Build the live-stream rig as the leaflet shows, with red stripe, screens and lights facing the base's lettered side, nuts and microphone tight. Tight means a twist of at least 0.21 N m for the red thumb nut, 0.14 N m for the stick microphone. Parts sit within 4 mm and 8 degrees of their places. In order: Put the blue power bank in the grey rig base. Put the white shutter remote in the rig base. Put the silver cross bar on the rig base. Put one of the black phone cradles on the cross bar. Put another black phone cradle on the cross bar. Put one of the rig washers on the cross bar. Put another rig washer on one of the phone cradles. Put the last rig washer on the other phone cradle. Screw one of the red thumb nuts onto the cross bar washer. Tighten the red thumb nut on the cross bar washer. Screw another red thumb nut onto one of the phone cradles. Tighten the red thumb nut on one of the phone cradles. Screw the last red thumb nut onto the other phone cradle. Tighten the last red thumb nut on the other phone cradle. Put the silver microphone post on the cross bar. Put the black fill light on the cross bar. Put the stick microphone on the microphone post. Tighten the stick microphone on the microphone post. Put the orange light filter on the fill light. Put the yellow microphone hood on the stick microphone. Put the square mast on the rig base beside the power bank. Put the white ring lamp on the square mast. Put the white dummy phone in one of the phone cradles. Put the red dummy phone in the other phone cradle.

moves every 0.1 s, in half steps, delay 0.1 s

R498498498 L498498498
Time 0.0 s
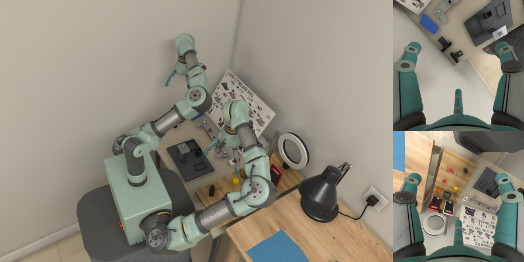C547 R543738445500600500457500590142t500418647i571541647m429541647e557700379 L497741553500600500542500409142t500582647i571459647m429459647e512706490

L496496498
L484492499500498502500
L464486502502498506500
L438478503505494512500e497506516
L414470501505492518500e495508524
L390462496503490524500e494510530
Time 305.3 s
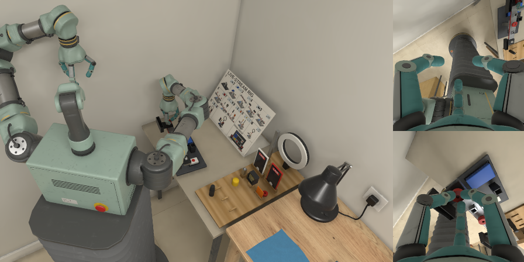C547 R480789542500600500562500422016t500485645i514505645m489514646e512712481 L397688492500600499583500556059t500538639i532481639m468481639e333657484

R496500498502644500500e494526498
R494500498502644500500
R494500500502644500500
R498500500500620500500
R500500500500576502500
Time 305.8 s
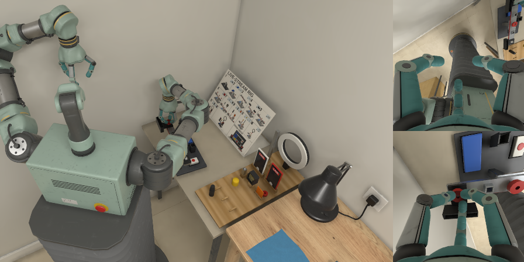C547 R479789541501600500464500407016t500485645i515504645m492515645e512716480 L397688491500600499583500556059t500538639i532481639m468481639e333657484

hold
R500500502
hold
hold
Rt500501500i495501499m500493499
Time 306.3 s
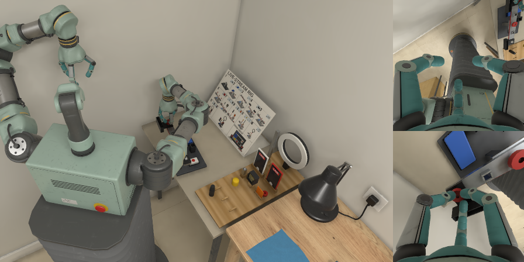C547 R479789541500600500436500423016t500485645i516504645m494516645e512717480 L397688491500600499583500556059t500538639i532481639m468481639e333657484

Rt500496501i500504500m495496500
Rt500491502i506507501m489500501
Rt500489502i507508502m486501502
Rt500490502i508509502m486498502
Rt500496500i506507501
Rt500499500i502503500m496498500
Ri499500500
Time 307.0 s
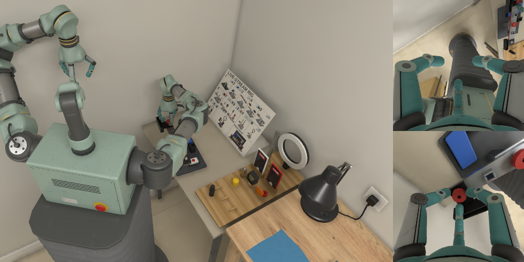C547 R479790542500600500436500423036t500474647i523513647m479514647e512717480 L397688492500600499583500556059t500538639i532481639m468481639e333657484

hold
Ri499499500
R502500498
R500508496
R500510494t500505500i496497500m504498500
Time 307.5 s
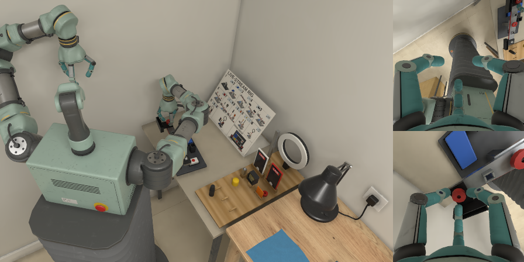C547 R479789542500600500436500423036t500474646i523513647m478513646e512717480 L397688492500600499583500556059t500538639i532481639m468481639e333657484

hold
Rt500505500i496497500m503498500
Rt500505500i495498500m503498501
Rt500505500i495498500m499501500
Rt500505498i493496497m507497497
Rt500515492i481489489m519490489
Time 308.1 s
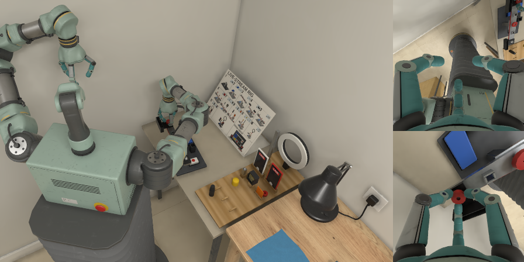C547 R479791542500600500436500423026t500480647i518511647m481510647e512718480 L397688492500600499583500556059t500538639i532481639m468481639e333657484

Rt500523486i471483479m529483480
Rt500525485i470482477m530483478
Rm529483479
Ri471482478
hold
R500496496500512500500m528482479
R500496496500532500500
R500496496500550500500
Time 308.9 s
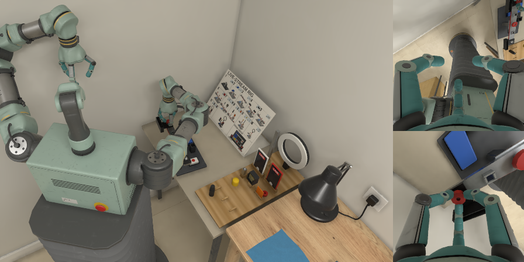C547 R479791541500600500435500424022t500481646i516510646m484510645e512718480 L397688492500600499583500556059t500538639i532481639m468481639e333657484

R502496496500560500500m527481480
R502496496500564500500i469485478m525480480
R502496494500566500500m523478481
R502496494500566500500
R504496492500566500500i466488478m522477481
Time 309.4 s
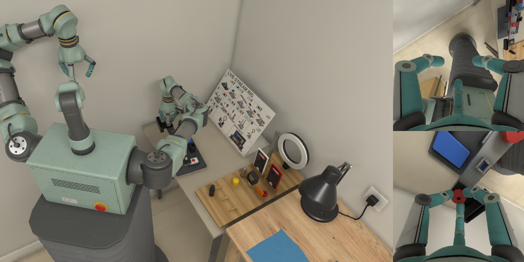C547 R479791542500600500410500455022t500481646i519506646m487512645e512719480 L397688492500600499583500556059t500538639i532481639m468481639e333657484

R502496492500554500500
R502496492500534500500i465490477m521477481
hold
Ri463491477m520477482
hold
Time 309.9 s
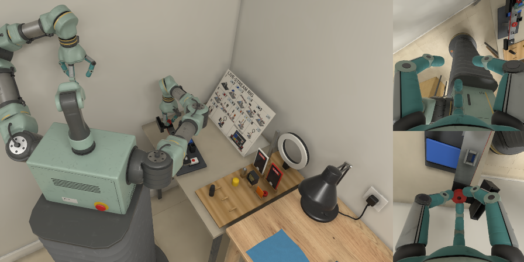C547 R479791542500600500401500486022t500481646i521505646m487511645e512720479 L397688492500600499583500556059t500538639i532481639m468481639e333657484

hold
Rt500513494i481493491m512489492
Rt500501500i500499500m501501500
Rt500499500i501500500m499501500
Rt500498500i502502500m498501500
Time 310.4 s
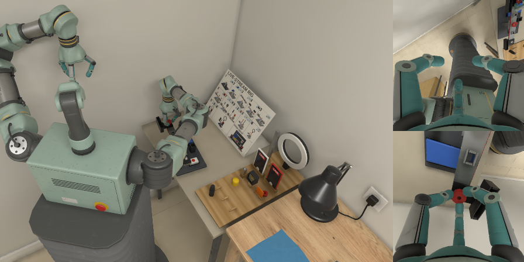C547 R479791542500600500401500486023t500480646i522505646m486511645e512720479 L397688492500600499583500556059t500538639i532481639m468481639e333657484

Rt500497499i502502499m498501499
Ri502502500
hold
hold
hold
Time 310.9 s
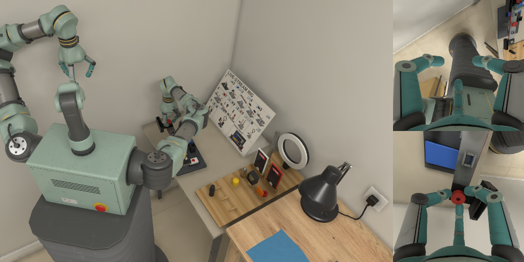C547 R479791541500600500401500487031t500476646i524508646m482513645e512721479 L397688492500600499583500556059t500538639i532481639m468481639e333657484

R502494496t500501500
R502490496
R502484496
R500484496
Rm501500500
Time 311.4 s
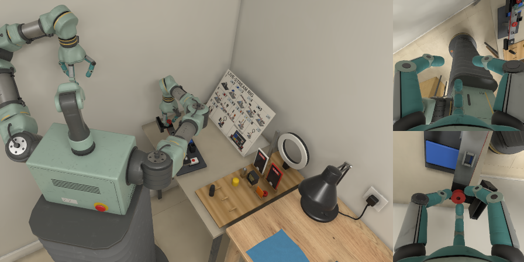C547 R479790541500600500401500487031t500477646i524508646m483513645e512720479 L397688492500600499583500556059t500538639i532481639m468481639e333657484

Rt500499500i499502500m498500501
Rt500498501i499504500m496500502
Rm496500502
Rt500498501i499503500m497500501
R502494496m498500500
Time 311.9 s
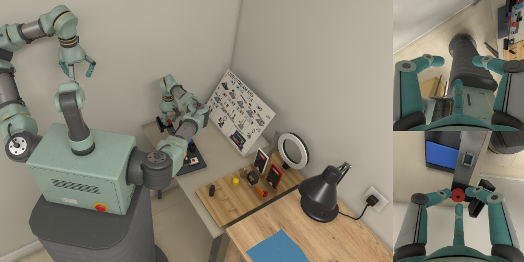C547 R479789541500600500401500487033t500475646i523511646m480513646e513719479 L397688492500600499583500556059t500538639i532481639m468481639e333657484

R502478496
R502460496m499500500
R500454498
R500460498
R500474496
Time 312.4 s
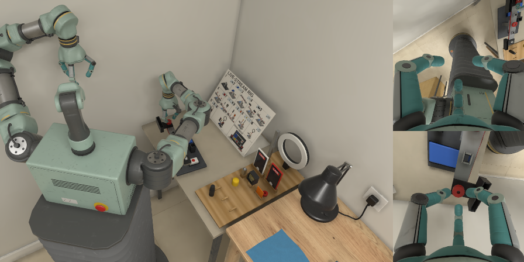C547 R479784541500600500401500487035t500475647i522512646m478513646e514716480 L397688492500600499583500556059t500538639i532481639m468481639e333657484

hold
hold
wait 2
Rt500505501i498500502m501499502
Rt500527500i495500506m503498506
Rt500546492i493500507m505497507
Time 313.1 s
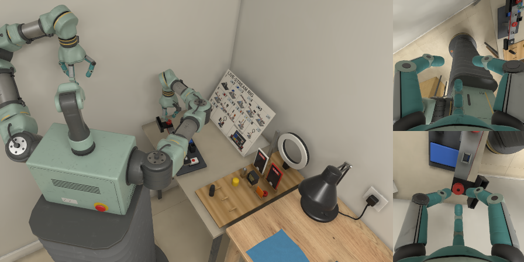C547 R479781541500600500401500487032t500478647i522513648m478513648e514715480 L397688492500600499583500556059t500538639i532481639m468481639e333657484

Rt500547485i493500506m505496507
Rt500531485i493499503m505496503
hold
Rt500505496i496498500
Rt500505496i498499500m502499500
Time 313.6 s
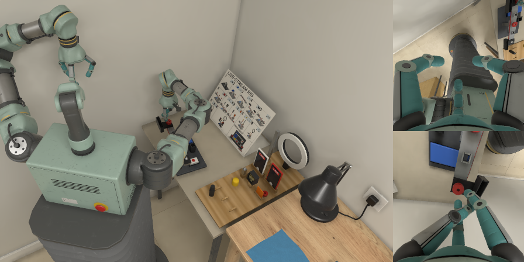C547 R479781541500600500401500487029t500530633i514513655m483509655e514715480 L397688492500600499583500556059t500538639i532481639m468481639e333657484

R506498494500504500500
R533498474500514500500
R565498450502528500500
R594498431502540500500
R608496422502546500500
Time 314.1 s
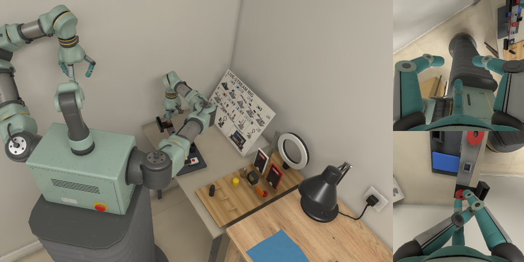C547 R485782537501600500400501497030t500534630i513512655m485508656e519715477 L397688492500600499583500556059t500538639i532481639m468481639e333657484

R612496418502548500500
R612496418502548500500
R610498418502546500500
R610496420502546500500
R608498418502548500500
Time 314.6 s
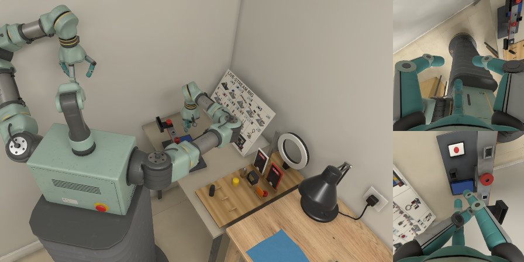C547 R509781520501600502405500531030t500534630i513512655m485508656e543716460 L397688492500600499583500556059t500538639i532481639m468481639e333657484

R610498418502548500500
R610498418502548498500
R610498418502548498500
R608496418502548498500
R608496418502548500500
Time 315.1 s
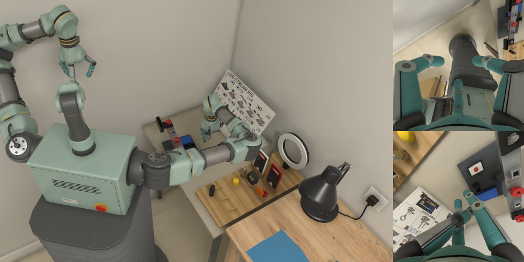C547 R533782503503600504422500563030t500534630i513512655m485508656e559717439 L397688492500600499583500556059t500538639i532481639m468481639e333657484

R608496418502548500500
R608496420502548500500
R610498420502548498500
R608498420502548498500
R610498418504548498500
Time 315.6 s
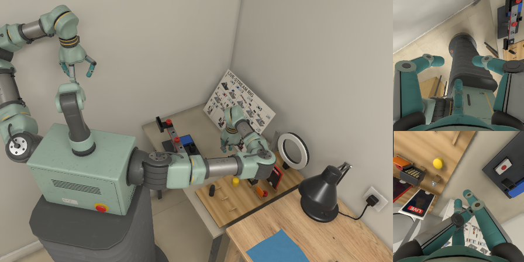C547 R556782487504600504449499586030t500534630i513512655m485508656e567714417 L397688492500600499583500556059t500538639i532481639m468481639e333657484

R608496418504546500500
R608496418504546500500
R606496420502548500500
R604502422502548498500
R602508424502548498500
